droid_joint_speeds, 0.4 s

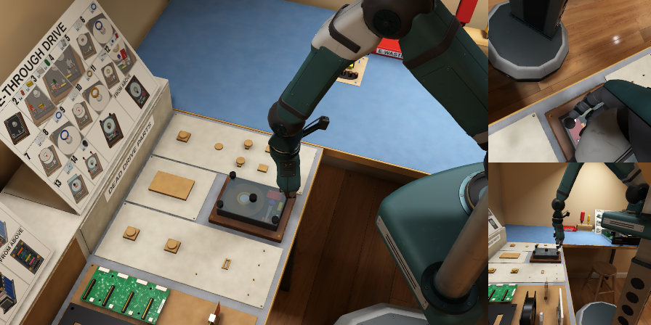R joints -44 43 117 21 -121, 387 264 86, 58 -16 -80, -78 20 -60, 50, tips 15 4 124, 16 93 125, 7 44 74. Torso joints 740. Base. Camera -340 606 1145, 59 -19 -79, -31 -95 0

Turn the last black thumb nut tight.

[0.07, 0.03, -0.08, 0.05, 2.04, 0.51, 0.000, 0.000, 0.000, -0.001, -0.006, -0.002, 0.000, 0.000, 0.000, 0.000, 0.000, 0.000, 0.000]
